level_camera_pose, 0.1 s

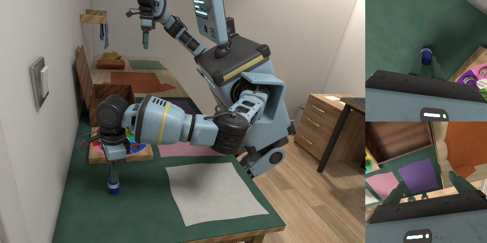R -167 230 1303, 0 100 0, -19 0 98, 110. L -153 487 583, 0 100 0, -43 0 90, 21. Base. Camera 551, 5 44 89, 99 -11 0
R458557576500600500481500598110 L462622396500600500457500590021 B500500500

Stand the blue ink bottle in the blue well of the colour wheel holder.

L462622396500600500457500590015
